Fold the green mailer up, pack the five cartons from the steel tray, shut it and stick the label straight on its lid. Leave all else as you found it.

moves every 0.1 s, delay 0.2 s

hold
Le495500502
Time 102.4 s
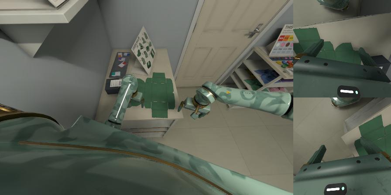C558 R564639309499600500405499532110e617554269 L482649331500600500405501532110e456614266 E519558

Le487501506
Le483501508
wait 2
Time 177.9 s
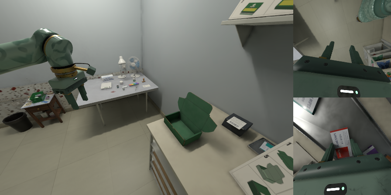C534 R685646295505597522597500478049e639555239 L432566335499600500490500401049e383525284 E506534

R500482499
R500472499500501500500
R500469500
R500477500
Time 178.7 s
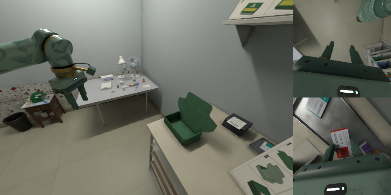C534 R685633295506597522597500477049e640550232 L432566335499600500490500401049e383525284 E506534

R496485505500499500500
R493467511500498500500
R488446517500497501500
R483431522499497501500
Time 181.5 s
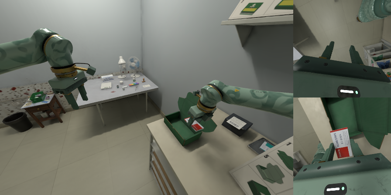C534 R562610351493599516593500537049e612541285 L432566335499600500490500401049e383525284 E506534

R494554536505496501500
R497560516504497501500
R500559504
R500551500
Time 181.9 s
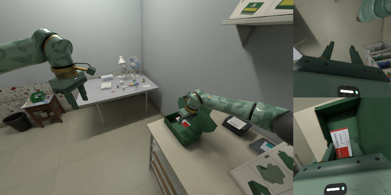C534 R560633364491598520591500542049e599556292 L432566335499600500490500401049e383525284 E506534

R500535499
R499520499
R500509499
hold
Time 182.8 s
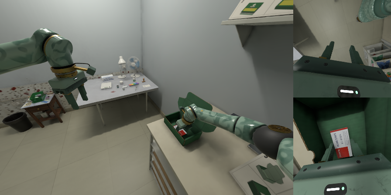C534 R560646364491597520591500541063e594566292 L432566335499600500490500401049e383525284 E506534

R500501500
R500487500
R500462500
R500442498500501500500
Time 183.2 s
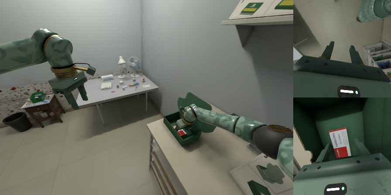C534 R559644364491597520591500541072e595565292 L432566335499600500490500401049e383525284 E506534

R501435494499504500500
R503439481497507500500
R506447460496510499500
R509454444495512499500
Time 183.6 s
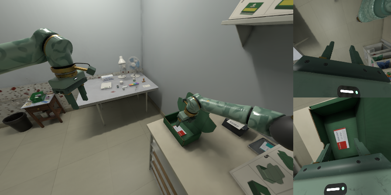C534 R560622362492598521593500538072e603549290 L432566335499600500490500401049e383525284 E506534

R511458437495512499500
R515460445495513500500e529472470
R520462460496514500500e524477472
R533464473497515500500e522483471
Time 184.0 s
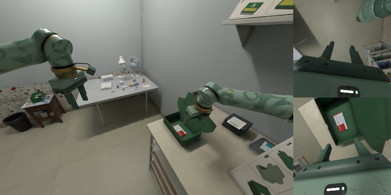C534 R564603339497599517598500522072e618537278 L432566335499600500490500401049e383525284 E506534

R550465482498516500500e524487464
R563465487499517500500
R569470487498517500500
R570472489499517500500
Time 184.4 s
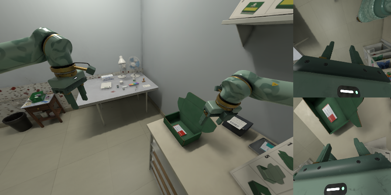C534 R581587329500599515600500499072e629531262 L432566335500600500490500401049e383525284 E506534

R568475490499517500500
R566477490499517500500
R567479491499517499500
R567484490499518499500
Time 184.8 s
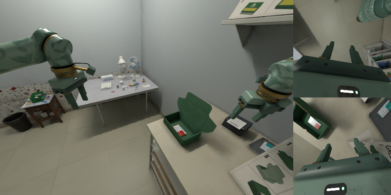C534 R610575325503599514597501475072e635530249 L432566335499600500490500401049e383525284 E506534

R565491488500518499500
R565499484500519499500
R566508479501520498500
R565517474501522498500
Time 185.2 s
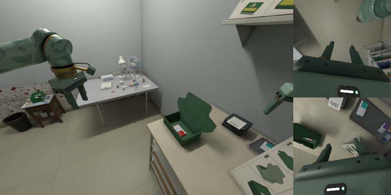C534 R638570321506599513587501451072e637532242 L432566335499600500490500401049e383525284 E506534

R564525470501522498500
R561530467501522497500
R555533465501522497500
R547537465501519498500
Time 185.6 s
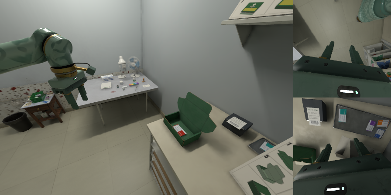C534 R668580308513599511564500423072e640538234 L432566335499600500490500401049e383525284 E506534

R539541465501516499500
R533550463500512499500
R530563459500509499500
R527569459500507500500
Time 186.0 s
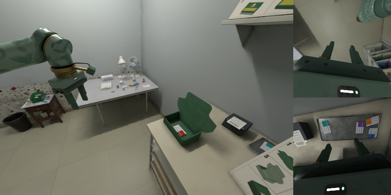C534 R684595296516598509546500411072e641544227 L432565335499600500490500401049e383525284 E506534

R524568461500506500500
R518556468500506499500
R512537478500506499500
R506520487500504500500
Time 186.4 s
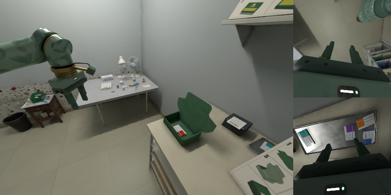C534 R696626279516599506535500406072e640548225 L432565335499600500490500401049e383525284 E506534

R503508494
hold
hold
hold
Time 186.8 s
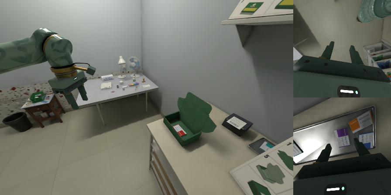C534 R697632275516599505531500405072e641549226 L432565335499600500490500401049e383525284 E506534

R498515500500500500494
R497530499
R498533499500499499500
R499528499
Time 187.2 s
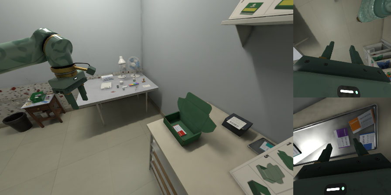C534 R697640275516599505531499405066e640550229 L432566335499600500490500401049e383525284 E506534

R499517500
R500506500
R500501500
hold
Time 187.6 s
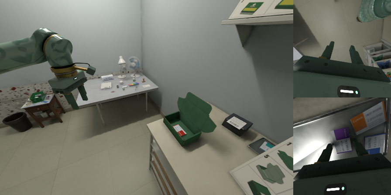C534 R696646275517598505532499405066e640553234 L432565335499600500490500401049e383525284 E506534

hold
R500500499500500500479
hold
hold
hold
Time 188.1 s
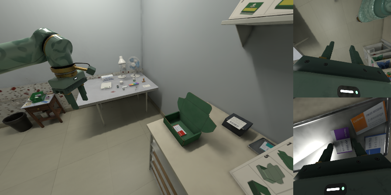C534 R696646275517598505532500405049e640553234 L432566335499600500490500401049e383525284 E506534

R500493500
R500481500
R499472500
R499470499500500501500
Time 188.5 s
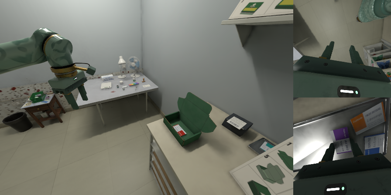C534 R696643275517598505532499405049e640552231 L432566335499600500490500401049e383525284 E506534

R500477499
R500489500
hold
hold
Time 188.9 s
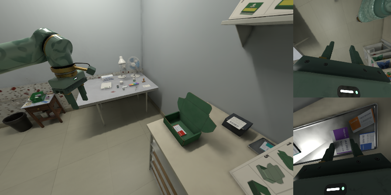C534 R696633275516599505532500405049e641549226 L432566335499600500490500401049e383525284 E506534

hold
R496487505500498500500
R492471513500495500500
R486452523501494500500
R481439531500494500500
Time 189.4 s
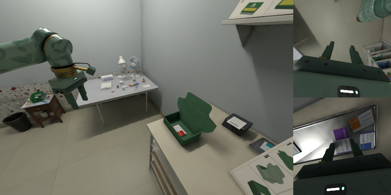C534 R695630277516598506534500406049e640548224 L432565335499600500490500401049e383525284 E506534

R476430537500494499500
R473430539500494500500
R471439538499492500500
R467450536499488501500
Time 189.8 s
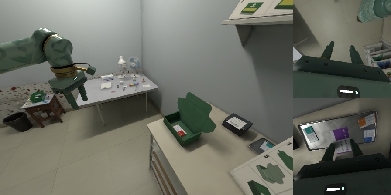C534 R687603290517598508543500410049e641545224 L432566335499600500490500401049e383525284 E506534

R460458535499484501500e499487521
R453463535499480502500e497484522 Le501498500
R445467534498478502500
R440470533498478502500
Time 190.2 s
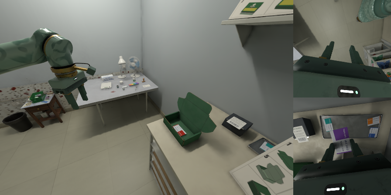C534 R669581307514598511563499423049e640540233 L432566335499600500490500401049e383525284 E506534

R437476530499479502500
R436483525499479502500
R436494519499480502500
R436503515499481502500
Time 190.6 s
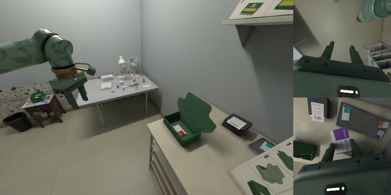C534 R643570319509599512584499446049e638535243 L432566335499600500490500401049e383525284 E506534

R435512511500482501500
R433517509500483501500e494499516
R433521508500483501500
R433523508500483501500
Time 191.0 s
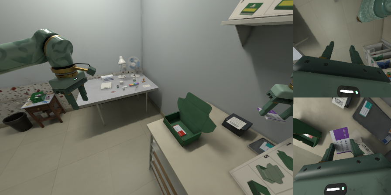C534 R619573324506599513595499468049e635534250 L432566335499600500490500401049e383525284 E506534

R431526508500484501500
R428528509500484502500
R430531510500484502500
R435533511501484501500
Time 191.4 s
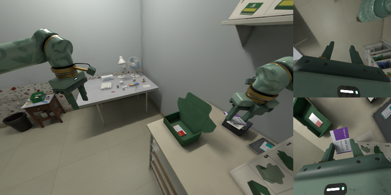C534 R590583327503599513600498491049e629536264 L432566335499600500490500401049e383525284 E506534

R451535516501485501500
R468537523501485501500
R480540539501486501500
R487542553502487501500
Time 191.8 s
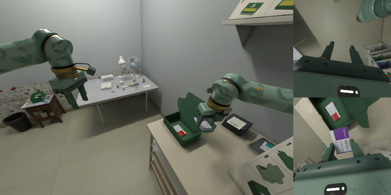C534 R566597334499599514599499515049e619542278 L432566335499600500490500401049e383525284 E506534

R491545558503487501500
R494548553503488501500
R496556534503491501500
R499562515503495500500
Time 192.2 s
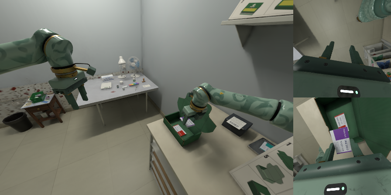C534 R560618358494599514593501536049e603552290 L432566335499600500490500401049e383525284 E506534

R501556503502498500500
R501544500501499500500
R500528499
R500515499
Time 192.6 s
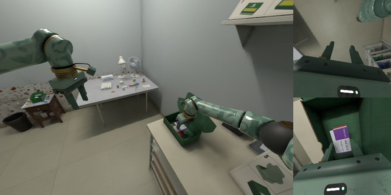C534 R559639362493599515591500541049e595565292 L432566335499600500490500401049e383525284 E506534

hold
hold
hold
R501501499500500500517
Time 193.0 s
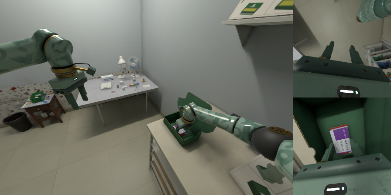C534 R559645362493598516591500541049e594568292 L432566335499600500490500401049e383525284 E506534

hold
hold
hold
R499495500
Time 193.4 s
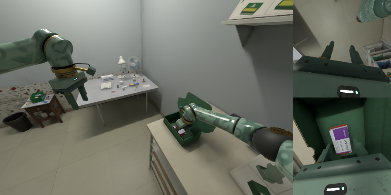C534 R559645362493598516591500541066e594568292 L432566335499600500490500401049e383525284 E506534

R499472500
R500448499500501500500
R501437494499503500500
R502439485499506500500
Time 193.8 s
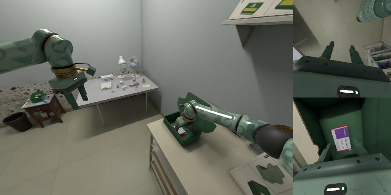C534 R559634362493598516592500540066e598561292 L432566335499600500490500401049e383525284 E506534

R505445466498510500500
R507451448498512500500
R509455441497513500500
R512459444497513500500
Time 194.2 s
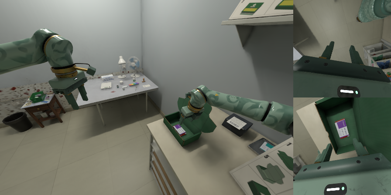C534 R561610348496599516596500528066e611548285 L432566335500600500490500401049e383525284 E506534

R520462459497514500500
R532463474498515500500
R549465483498516500500
R563467487499516500500
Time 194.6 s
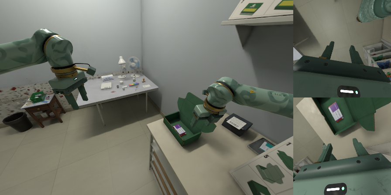C534 R573591330499599515600500505066e623539273 L432566335500600500490500401049e383525284 E506534

R570470489499516500500
R571473490499517500500
R570475490499517500500
R569476491499517499500
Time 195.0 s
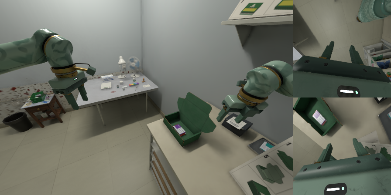C534 R602579326502599514598501481066e633535257 L432566335499600500490500401049e383525284 E506534

R568478491499518499500
R567482490499518499500
R564490487499518498500
R561497482498519497500
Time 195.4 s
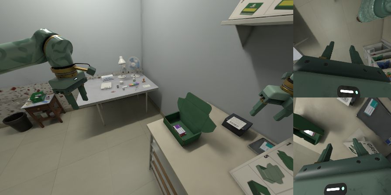C534 R630570323506599512590500457066e636534247 L432566335499600500490500401049e383525284 E506534

R559505472496520496500
R557512463494520496500
R555520455493521495500
R553525450493521495500
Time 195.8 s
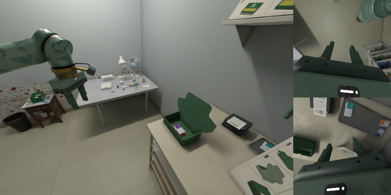C534 R655574310512599503574493433066e638536240 L432566335499600500490500401049e383525284 E506534

R549528447493521495500
R544531447493520495500
R539534449494518496500
R535537451494515498500
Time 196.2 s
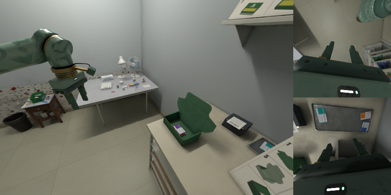C534 R675586289518598489550482415066e640541229 L432566335499600500490500401049e383525284 E506534

R532546450494511499500
R531556448495508500500
R529562449496506501500
R526562452496505502500
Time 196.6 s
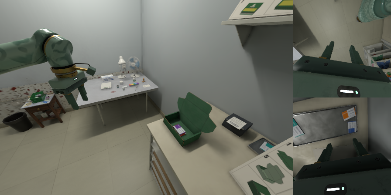C534 R689608268515597479536474410066e641546220 L432566335499600500490500401049e383525284 E506534

R521555458496506502500
R515544468496506501500
R509526481497504500500
R504511492499502500500
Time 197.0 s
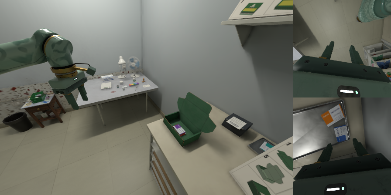C534 R697630252510595471529469409066e640549224 L432566335499600500490500401049e383525284 E506534

R501502498500501500500
R500500499
hold
hold
